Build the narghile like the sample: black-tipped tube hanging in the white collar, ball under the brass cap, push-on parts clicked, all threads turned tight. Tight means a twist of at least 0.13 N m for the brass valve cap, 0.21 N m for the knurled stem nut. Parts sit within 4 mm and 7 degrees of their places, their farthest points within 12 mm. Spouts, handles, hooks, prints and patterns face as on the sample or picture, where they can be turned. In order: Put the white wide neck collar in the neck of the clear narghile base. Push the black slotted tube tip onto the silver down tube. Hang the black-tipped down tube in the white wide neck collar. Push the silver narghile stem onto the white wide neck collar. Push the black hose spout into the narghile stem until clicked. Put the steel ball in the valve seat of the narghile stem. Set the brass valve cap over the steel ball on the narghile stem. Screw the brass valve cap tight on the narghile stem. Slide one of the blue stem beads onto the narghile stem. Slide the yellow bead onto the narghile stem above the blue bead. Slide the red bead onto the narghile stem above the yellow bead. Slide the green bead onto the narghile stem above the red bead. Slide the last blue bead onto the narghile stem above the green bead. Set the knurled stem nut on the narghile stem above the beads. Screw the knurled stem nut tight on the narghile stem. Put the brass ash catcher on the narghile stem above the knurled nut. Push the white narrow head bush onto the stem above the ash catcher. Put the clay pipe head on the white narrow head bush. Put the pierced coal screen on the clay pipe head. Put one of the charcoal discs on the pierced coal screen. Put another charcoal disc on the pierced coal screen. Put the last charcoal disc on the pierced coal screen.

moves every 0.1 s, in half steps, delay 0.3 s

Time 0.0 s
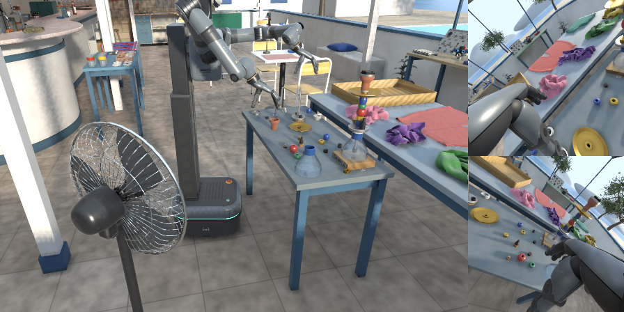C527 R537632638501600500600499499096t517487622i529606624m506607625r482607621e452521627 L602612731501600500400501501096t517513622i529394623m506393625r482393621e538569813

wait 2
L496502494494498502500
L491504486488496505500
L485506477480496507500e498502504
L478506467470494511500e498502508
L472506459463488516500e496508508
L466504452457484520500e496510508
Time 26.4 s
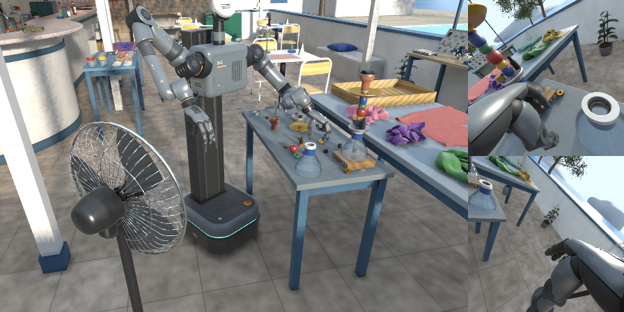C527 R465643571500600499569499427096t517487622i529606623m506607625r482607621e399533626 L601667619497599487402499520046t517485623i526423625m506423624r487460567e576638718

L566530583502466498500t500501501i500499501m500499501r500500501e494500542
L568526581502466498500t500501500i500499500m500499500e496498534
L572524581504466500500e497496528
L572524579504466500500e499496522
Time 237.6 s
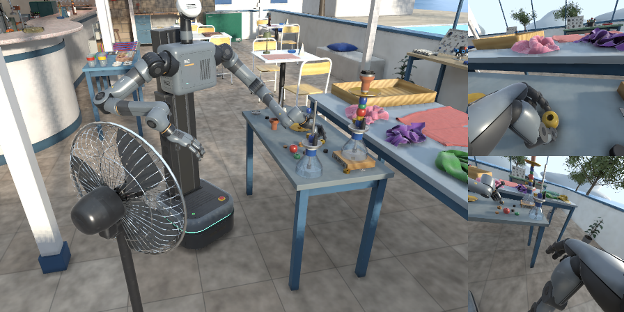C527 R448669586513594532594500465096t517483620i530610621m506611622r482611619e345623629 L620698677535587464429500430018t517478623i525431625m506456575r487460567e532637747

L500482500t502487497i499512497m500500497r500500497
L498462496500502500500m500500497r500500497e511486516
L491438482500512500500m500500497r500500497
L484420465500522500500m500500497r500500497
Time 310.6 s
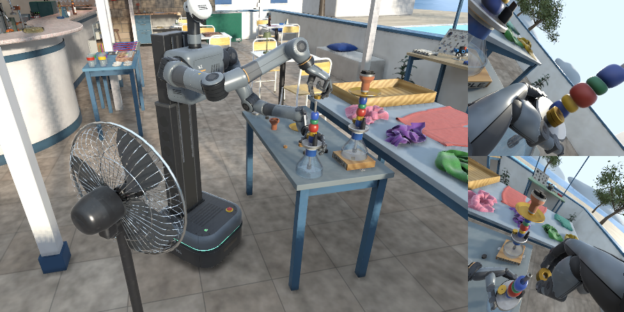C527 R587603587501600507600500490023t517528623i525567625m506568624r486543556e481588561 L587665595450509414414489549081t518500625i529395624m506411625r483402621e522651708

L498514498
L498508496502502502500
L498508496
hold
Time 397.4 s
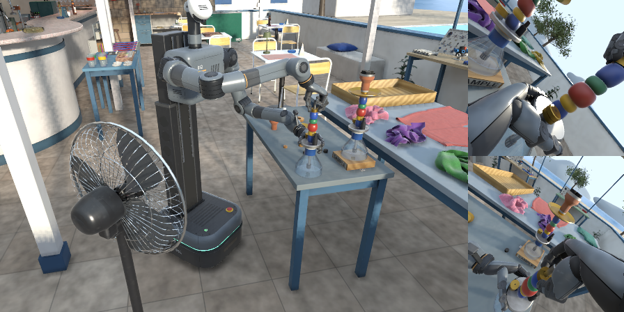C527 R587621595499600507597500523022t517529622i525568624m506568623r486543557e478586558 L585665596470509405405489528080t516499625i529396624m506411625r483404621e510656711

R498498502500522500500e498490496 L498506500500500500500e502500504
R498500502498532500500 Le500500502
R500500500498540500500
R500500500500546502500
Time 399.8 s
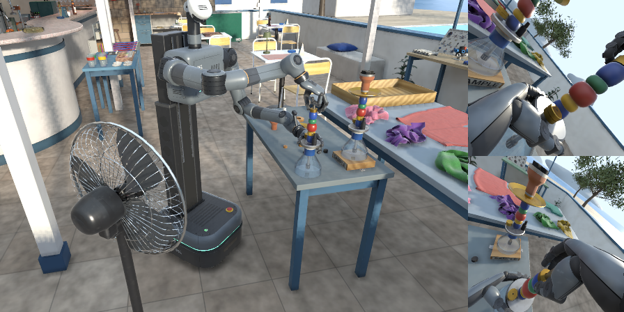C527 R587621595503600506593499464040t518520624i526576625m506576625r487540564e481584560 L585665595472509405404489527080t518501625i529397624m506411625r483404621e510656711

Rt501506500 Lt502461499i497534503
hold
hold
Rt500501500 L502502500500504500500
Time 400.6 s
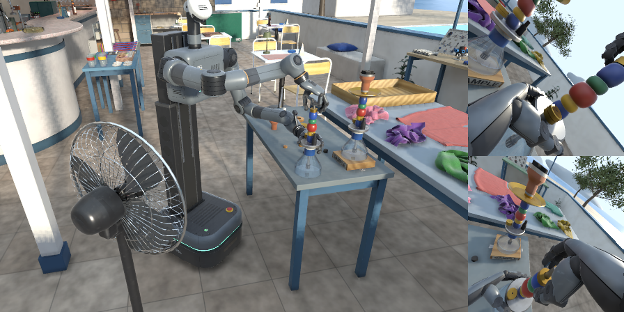C527 R587621595503600506594499465047t517515623i526578625m506578624r487540567e480584560 L585665595471509405405489528080t517500625i529397624m506411625r483404621e510656711

Lt502471501i498525504
Lt501490501i499508502
Lt500501500i500500501m500499500r500499500
Lt500501500i500499500m500498500r500498500
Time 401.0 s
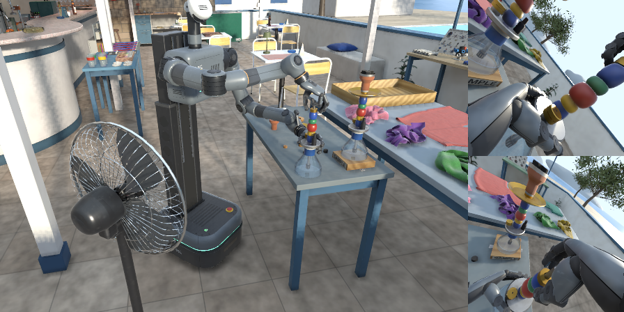C527 R587621595503600506594500465046t517515623i526578625m506578624r487540567e480584560 L585665595467509406406488532080t516500625i529397624m506411625r483404621e513655712

Lt500501500m500497500r500497500
Lt501500500i500501500m500497500r500497500
Lt501504499i500498499m500493500r499493500
Lt501513495i501493496m500482499r499489498
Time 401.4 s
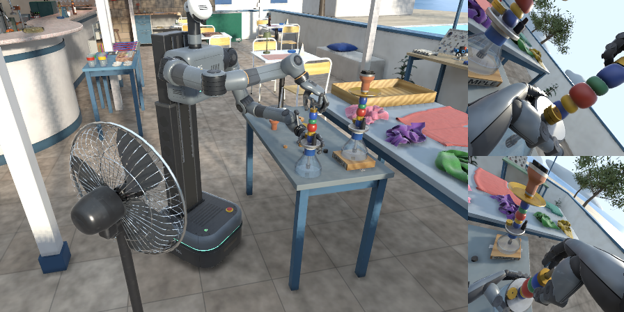C527 R587621595503600506594500465046t517515623i526578625m506578624r487540567e480584560 L585665596467509406406488532086t516504624i529393623m506410625r483403621e513654712

Lt501518492i501491495m500482498r499490498
Lt500511495i501495497
Lt500502499i500501500m500495498r500497499
Li499505503
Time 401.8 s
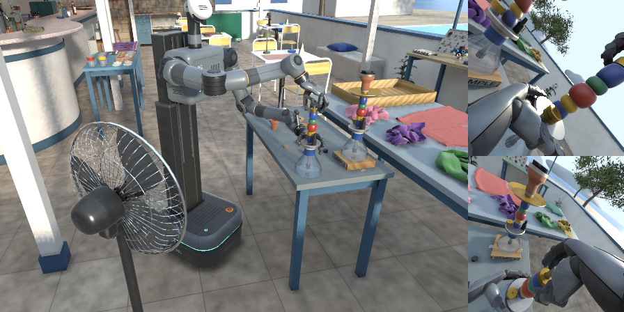C527 R587621595503600506594500465046t517515623i526578625m506578624r487540567e480584560 L585665595466509406406489532096t517511622i530389621m506397625r482393620e514654713

hold
R500498500 L500500504
R500482502 L505498516
R500460502 L511496532
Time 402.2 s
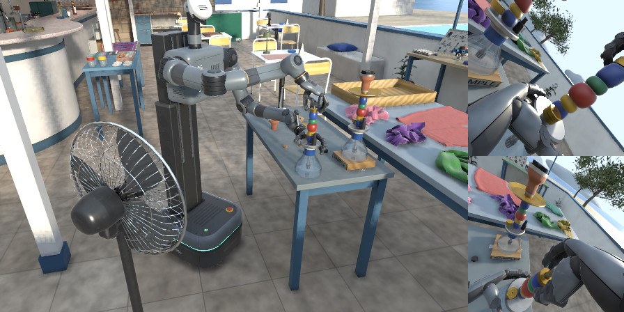C527 R587621595503600506594500465046t517515623i526578625m506578624r487540567e480584560 L585665595466509406406489533096t517517619i530388620m506389623r482389619e514654713

R500434500500500498500 L519494555
R500416496500498494500e494460496 L524494577502500498500
R499428486497492482500 L526492591510502494500
R499448476495488470500 L522492597518504489500
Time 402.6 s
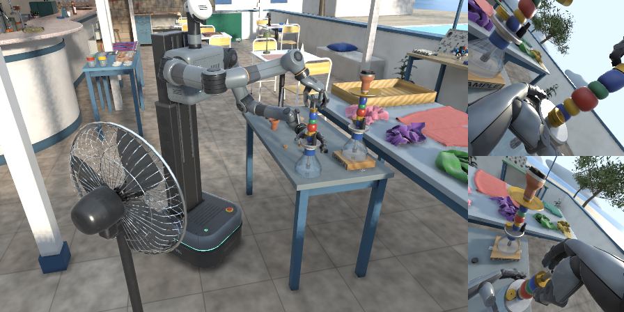C527 R587617595503600506594500465046t517515623i526578625m506578624r487540567e481583560 L586664599467509406406489532096t517517620i529390621m506389622r482389619e514654715

R498462464494488466500 L514500597525506487500
R496464458496488464500 L508508596529506485500
R490464456500488464500 L506514596529506485500
R486464453500488464500 L506516596529506485500
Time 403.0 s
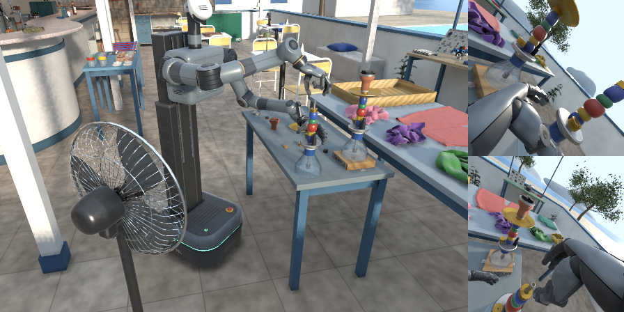C527 R587601592519598504594483471046t517515623i526578625m506578624r487540567e476578557 L592664621466520408406491533096t517517620i529390622m506389622r482389619e514651728

R480462449502490462500 L506516596531508485500e497456562
R473462445504492462500 L506514596531508485500e497454560
R463462440506494464500 L508512596529506485500
R451462436510496463500 L506512592529506485500
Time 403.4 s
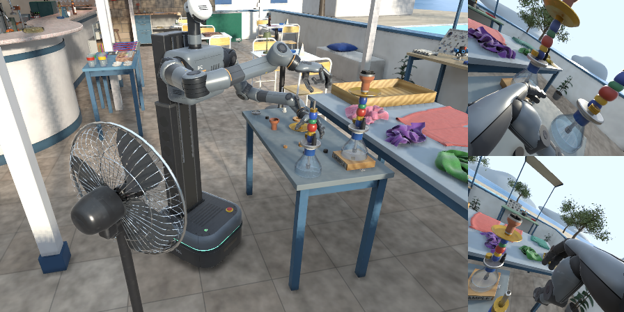C527 R586592582544589506588458480046t517515623i526578625m506578624r487540567e464583548 L594668642466544417406494535096t517517620i529390622m506389622r482389619e514644743

R439464433512498465500 L508508582525506487500
R427468431515500467500 L507506568522504489500
R417472432517502471500 L506502548516504491500
R411478436517506477500 L503502530510502496500
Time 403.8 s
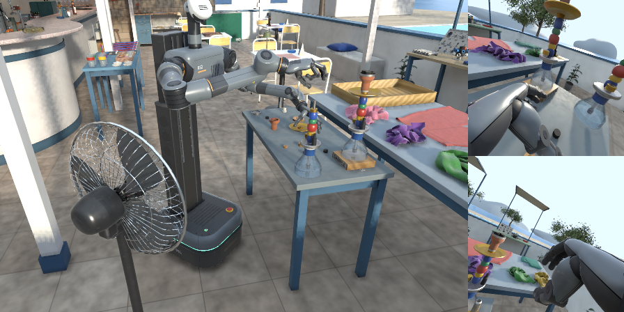C527 R577583569567573512574436480046t517515623i526578625m506578624r487540567e447590542 L596671664469565431408497538096t517517620i529390622m506389622r482389619e512634755

R407484440517510485500e396520509 L503500514504500498500
R403490444520512491500e395508515
R402496448522514495500e395498523
R400502451522516501500e391488531
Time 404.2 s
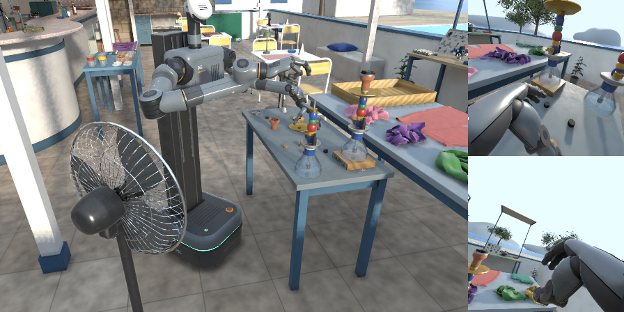C527 R559576555580557518559425471046t517515623i526578625m506578624r487540567e425598541 L597672673472573438408498540096t517517620i529390622m506389622r482389619e511630760

R400508455524518507500e392472537
R402514458527518511500e398468543
R404520462527516515500e410484548
R406526464529516519500e418488552
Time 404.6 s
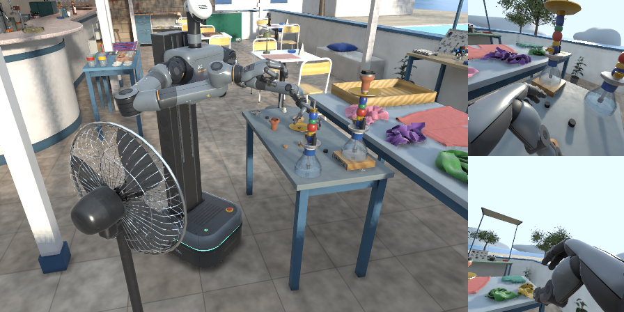C527 R537576544583553517554430453046t517515623i526578625m506578624r487540567e402598546 L597672673472573438408498540096t517517620i529390622m506389622r482389619e511629760

R410530464531516521500
R416534466533514521500
R423536469533512519500
R429540469535512518500
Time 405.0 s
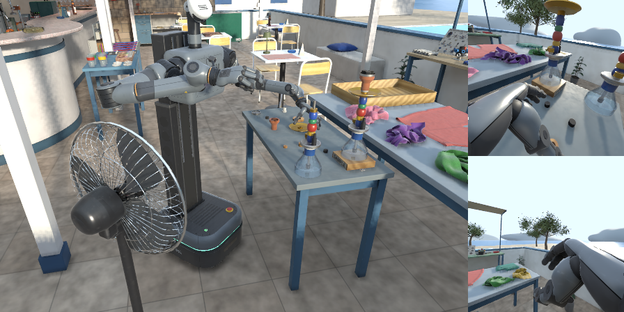C527 R516580537579558519554447434046t517515623i526578625m506578624r487540567e381594556 L597672674472573438408498540096t517517620i529390622m506389622r482389619e511629760

R435542471535508516500
R441544475535506514500
R449542478533504511500
R459536482528504507500
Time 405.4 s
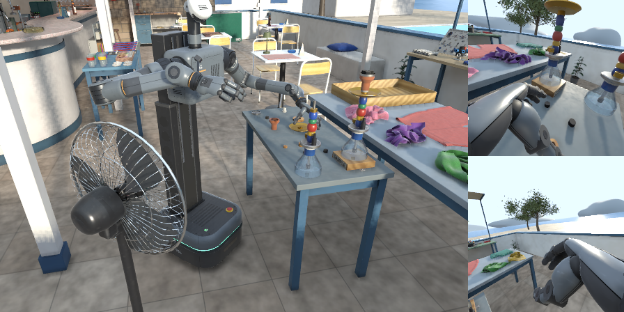C527 R500589530574562528553473419046t517515623i526578625m506578624r487540567e370593565 L597672674472573438408498540096t517517620i529390622m506389622r482389619e511629760

R473528487520502505500
R486520491514500503500
R494510496
hold
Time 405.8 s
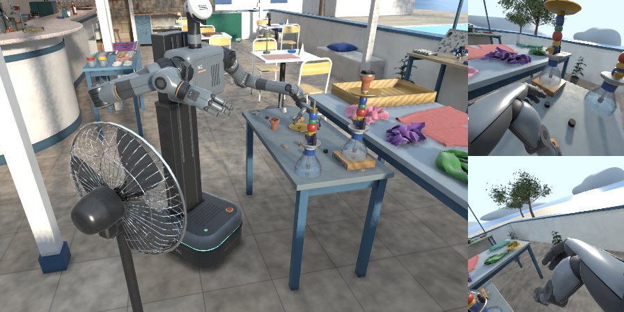C527 R490597526571559539551496414046t517515623i526578625m506578624r487540567e367598571 L597672673472573438408498540096t517517620i529390622m506389622r482389619e511629760

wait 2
Lm500505501r500501500
Lt500499501i500502501m500528498r502518502
Lt500498502i500503502m500554482r504551492
Lt500497502i500504502m500559459r505567464
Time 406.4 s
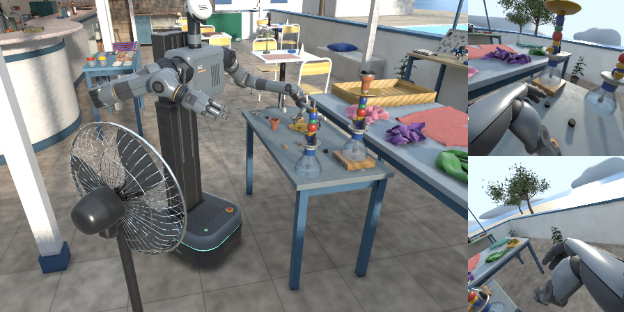C527 R488599526570557542552500414046t517515623i526578625m506578624r487540567e366599571 L597672674472573438408498540096t517517620i529390622m506389622r482389619e511629760

Lm500539457r503551447
Lm500516472
hold
Lm500501495r500500494
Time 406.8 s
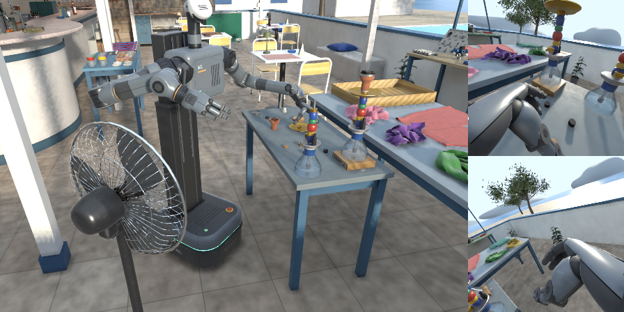C527 R488599526570557542552500414046t517515623i526578625m506578624r487540567e366599571 L597672673472573438408498540083t517516621i529392623m506440606r486438611e511629760

L498500502t500497501i500502501
L499504514504502498500t499492502i499508502
L497508528510502496500t500488502i499512502
L498512550516502491500i499512501
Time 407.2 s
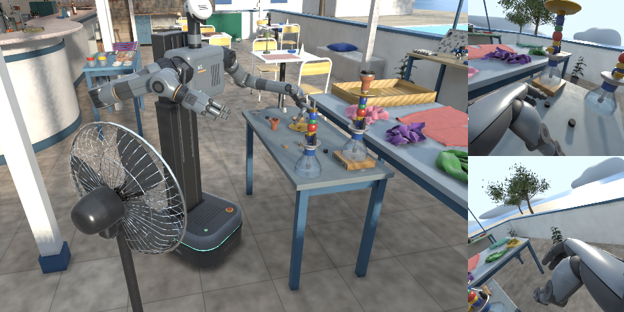C527 R488599526570557542552500414046t517515623i526578625m506578624r487540567e366599571 L597672673472573438408498540072t517514622i529394624m506456578r487460568e511629760

L499518570522504489500t500490499i499510497
L500524582525506487500t500490493i500509493
L502526588529506485500t500489489i500510487
L506526590529506485500t500494492i500504493
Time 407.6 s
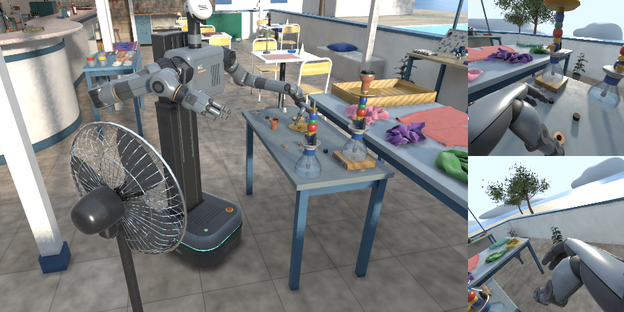C527 R488599526570557542552500414046t517515623i526578625m506578624r487540567e366599571 L597674678473577442409499541058t517504624i528404626m506456575r487460567e509627762

L510524592527506485500t500496493i500503493
L510524592527506485500t500498500i500502500
L512522592529504487500t500491499i499509498m500500498r500500498
L514522589529504487500t500498499i500501500m500500499r500500499
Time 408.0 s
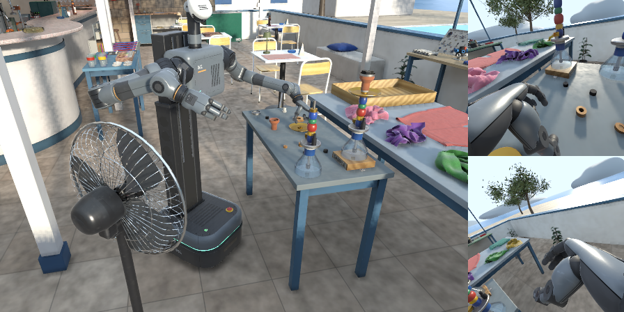C527 R488599526570557542552500414046t517515623i526578625m506578624r487540567e366599571 L597680700482591462410500544036t517490615i527418615m506456575r487460567e505621768

L514522587527504485500t500493498i500506498m500500498r500500498
L514520577523504487500t500490498i499509497m500500497r500500497
L511520564520504491500t499503498i500497499m500500501r500500501
L506518540516504493500t500506498
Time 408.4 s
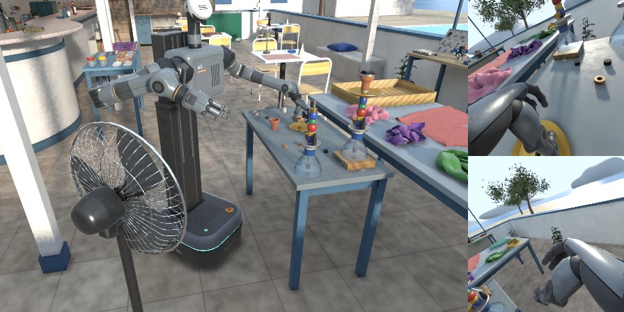C527 R488599526570557542552500414046t517515623i526578625m506578624r487540567e366599571 L601686721491598483412500548028t517485613i527424613m506456574r487460566e502617771

L501518520510502496500
L500512508
L500504500502500498500
hold
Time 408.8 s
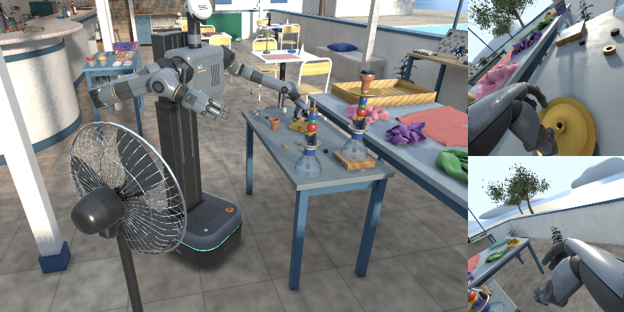C527 R488599526570557542552500414046t517515623i526578625m506578624r487540567e366599571 L603690735498600498414500551027t517484611i527423612m506456574r487460566e501615772

hold
hold
L496516494t500495497i500505497
L494532490
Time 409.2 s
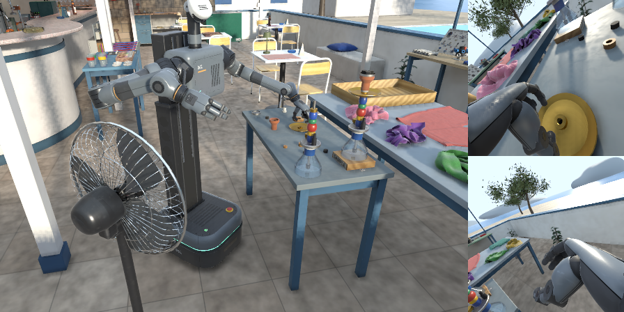C527 R488599526570557542552500414046t517515623i526578625m506578624r487540567e366599571 L603692736500600500414500551033t517487610i527420612m506456575r487460566e501616772

L494538490t500499500i500500499
L496536492t500495499i500504498m500500499r500500499
L498530496t500498500i500503500m500500501r500500501
L498524498t500496498i500502499m500500499r500500499
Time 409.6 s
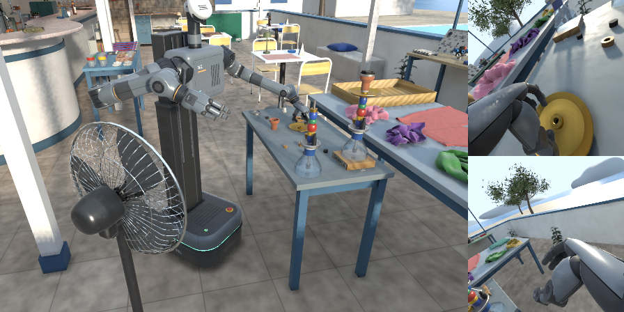C527 R488599526570557542552500414046t517515623i526578625m506578624r487540567e366599571 L603694735500600500414500551030t517485609i527422611m506456575r487460566e501618771

L498514500t501490498i500506498m500500497r500500498
L500504500t500500499i500502500m500501500r500499500
Lt500496500i499506499m500500499r500500499
Lt499504501i500498501m500500502r500500502
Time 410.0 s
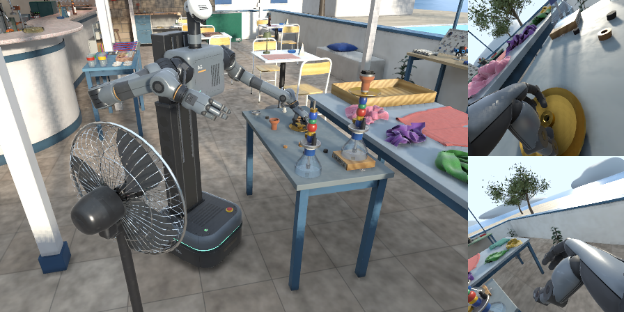C527 R488599526570558542552500414046t517515623i526578625m506578624r487540567e366599571 L602702734500600500414500551023t517481608i526426609m506456575r487460567e501622769

Lt500501501i500501501
Lt500498501i500504501
Li500504501
Lt500496500i500505500
Lt500496500
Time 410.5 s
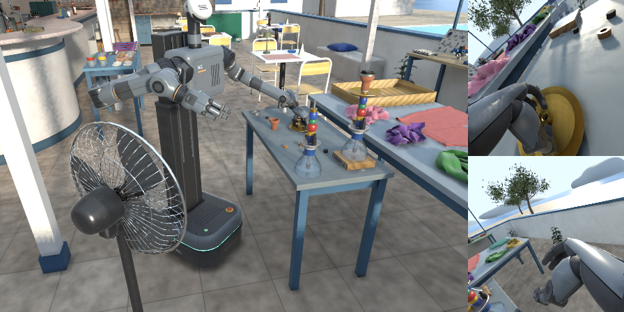C527 R488599526570557542552500414046t517515623i526578625m506578624r487540567e366599571 L602702734500600500414500551019t517478607i526430608m506456574r487460566e501622769

Lt500499499r500500499
Lt501494498i500507497m500500498r500500497
Lt501489496i499512494m500500497
Lt501487496i499512494r500500497
Lt501486496i499513494m500500497r500500497
L500500502i499514494m500500497r500500497
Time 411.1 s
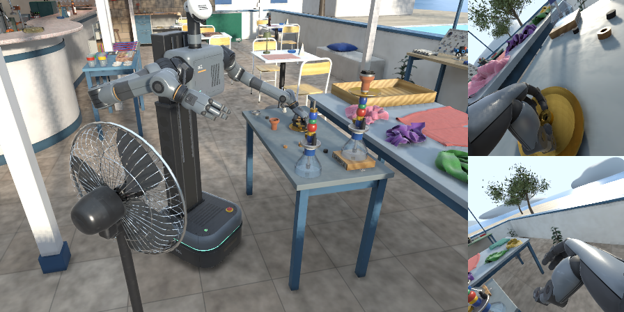C527 R488599526570557542552500414046t517515623i526578625m506578624r487540567e366599571 L602702734500600500414500551014t517476607i526434609m506456574r487460566e501622769

L502492500m500500497r500500497
L502480500t503487495m500500497r500500497
L502472498
L500466492m500500497r500499497
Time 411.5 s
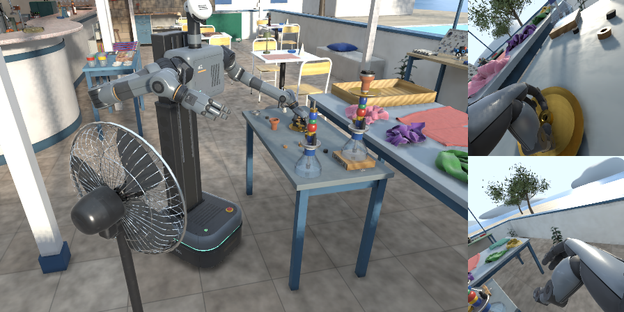C527 R488599526570557542552500414046t517515623i526578625m506578624r487540567e366599571 L602702734500600500414500551012t516474607i526435609m506456570r487460562e501622769

L501456472e502484508
L504448448i499514492m500500497
L505442428500500502500r500499499
L504440416
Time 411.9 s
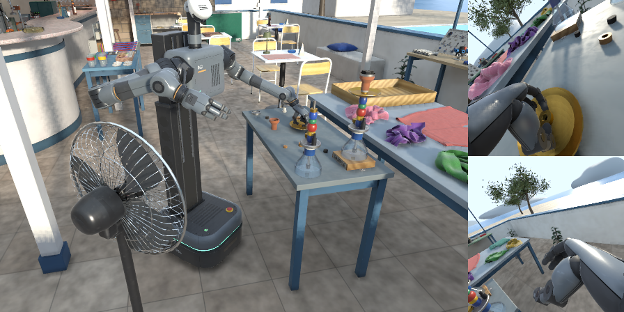C527 R488599526570558542552500414046t517515623i526578625m506578624r487540567e366599571 L602697733500600500414500551012t517474607i526435610m506456567r487459559e501619770

L502442410m500499498r500499499
L500444410
L500442410
L500442410
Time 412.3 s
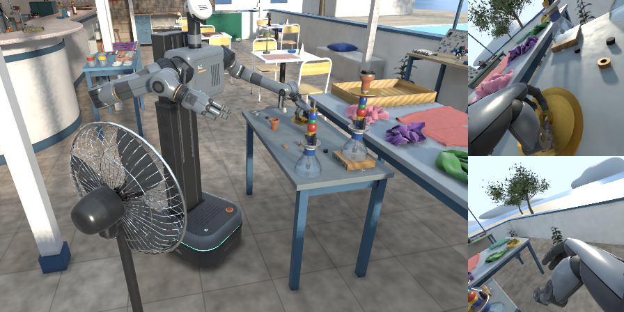C527 R488599526570558542552500414046t517515623i526578625m506578624r487540567e366599571 L603685719499600500414499551012t517474607i526435610m506456565r487458557e503619770

L500442410500500502500
L500442410
L498442412
L496440412
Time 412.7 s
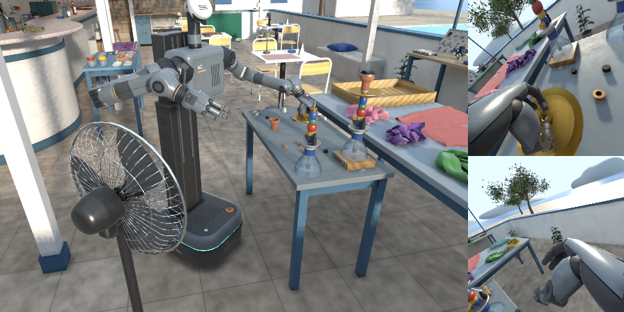C527 R488599526570558542552500414046t517515623i526578625m506578624r487540567e366599571 L603674701499600500414499551012t517474607i526435610m506455563r486458556e510621766

L498438412
L498438414
L496438414
L496438414
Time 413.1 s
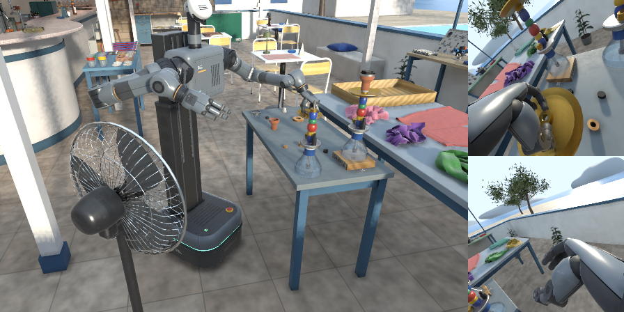C527 R488599526570558542552500414046t517515623i526578625m506578624r487540567e366599571 L602659679499600501414498550012t517474607i526435610m506455563r486458556e522621759

L496436416
L496434416
L496432418
L496430418
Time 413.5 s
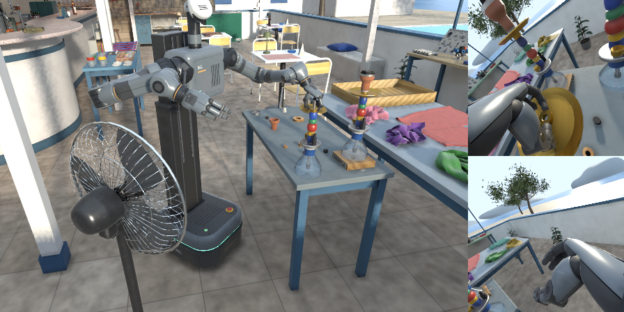C527 R488599526570558542552500414046t517515623i526578625m506578624r487540567e366599571 L601646660499600501414498550012t517474607i526435610m506455563r486458556e536621748

L496430420498500498500
L496428420
L497426424
L497428426
